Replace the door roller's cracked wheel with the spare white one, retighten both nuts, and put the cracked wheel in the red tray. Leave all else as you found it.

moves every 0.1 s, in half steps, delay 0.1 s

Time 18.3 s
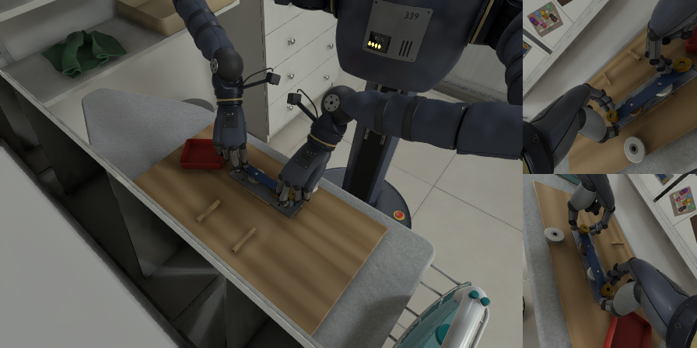C551 R479652384501600501495501400033t515523624i524571626m507571625r490540566l478539559e444581478 L510651357500600499576500565033t515477624i523430625m506429625r490460566l479461558e592583330

R499498496499582502500 L502500500500580500500l500500501e550478486
R501500498500584500500 L501500498500582500500
R500500500500582500500e501504409 L501500498502580500500
R500500500500572502500 L500498498502570501500
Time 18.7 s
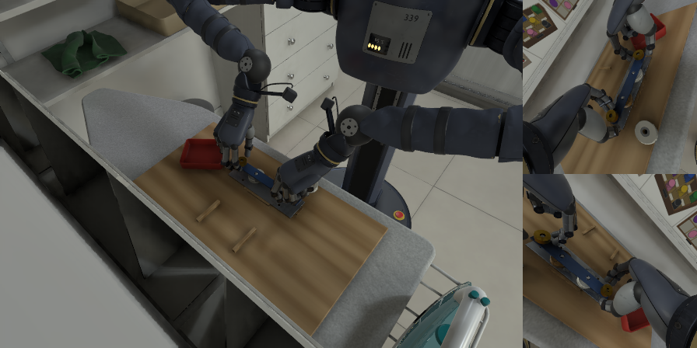C551 R479651384501600500434500425033t515523624i524571626m507571625r490540566l478539559e443582462 L510652357501600499600499504033t515477624i523430625m506429625r490460566l478461560e603577327

R500500498502564501500 L500498498502562501500
R500502500502560501500i499500500e509504426 L500502498502560500500e503524497
R500502500502564500500 L496498499500562500500e507568494
R500502500502570500500 L498500500500568500500e500598498
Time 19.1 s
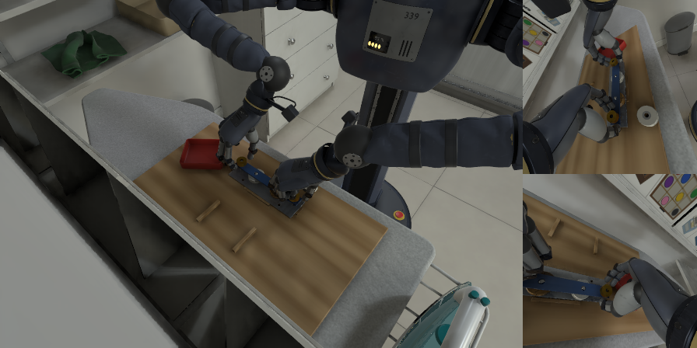C551 R479651384500600499410500457033t515523624i524571626m507571625r490540566l478539559e444583450 L510652357501600500594499465033t515477624i523430625m506429625r490460566l478461560e604577326

R502500500502572500500e518510430 L502500500500574500500e485602508
R502500500502582500500e525480424 L501500498500584500500e465592518
R500500498502596500500e536448416 L500500500500598500500
R500500500502580501500e529452438 L500502502502580501500
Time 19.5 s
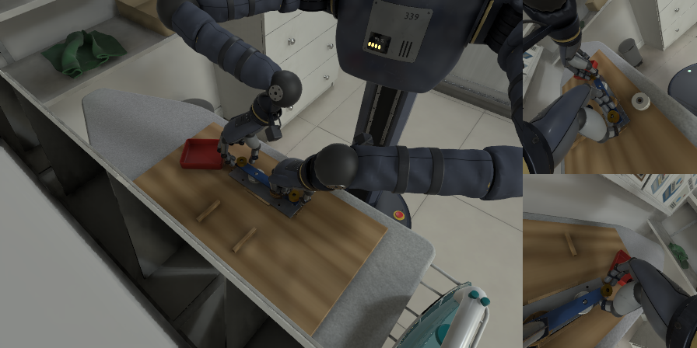C551 R479652384501600499401501513033t515523624i523571626m507571625r490540566l478539559e448583436 L510651357500600500560500420033t515477624i523430625m506429625r490460566l478461560e601597328

R500498500502540501500 L498500500500540502500
hold
hold
Ri500499500 Lt500499500
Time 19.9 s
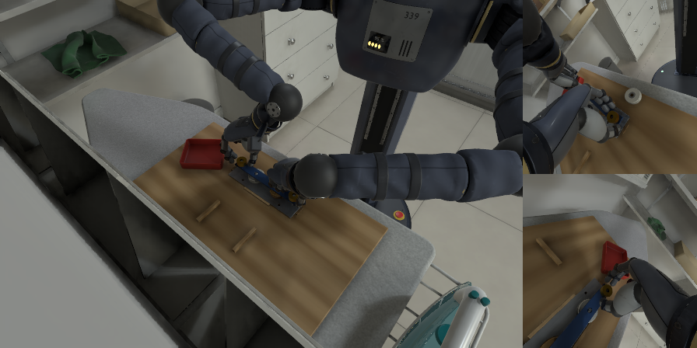C551 R479651384500600501408500539033t515523624i523571626m507571625r490540566l478539559e452577428 L510652357499600500536500407033t515477624i523430625m506429625r490460566l478461560e593600331

R500500498500498500500t500505500i500495500m500495500 L500500500500498498500t500495500i500508500m500505500
R498500499500496500500i500495500 L500500500500496498500i500509500
R500500500500494500500i500494500m500495500 L500500500500494500500t500495500i500504500m500505500
R500500502500494500500t500504500i500495500m500495500 Lt500496500i500503500m500505500
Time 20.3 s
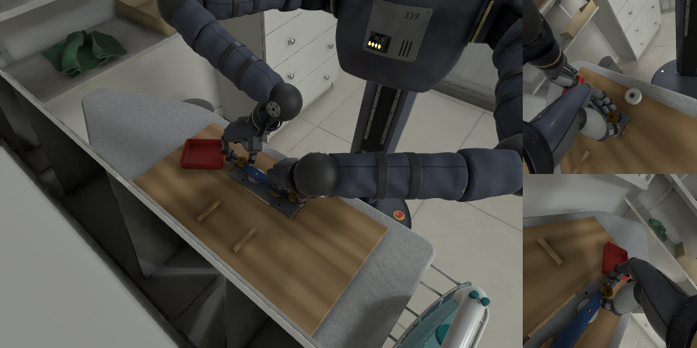C551 R479652383500600501407500537024t515527624i523566626m507566625r490540566l478539559e452577428 L510652357500600500538500408023t515473624i524436625m506434625r490460566l478461560e594599331

R500500502500494500500t500501500i500499500m499500500 L500500500500494500500t500501500i501500500m500502500
R500500500500486500500t500505499i500498499m500499499r500500499l500500499 L500500500500484500500t501496499i500503499m500501499r500500499
R500500500500452498500t500510497i500496498m500497498r500500497l501500497 L500500500500452500500t501491497i499505498m500502498r500500497l501500497
R500500502500420498500t501513496i499494498m500495498e484478545 L502500500500420500500t501488496i498506498m500504498
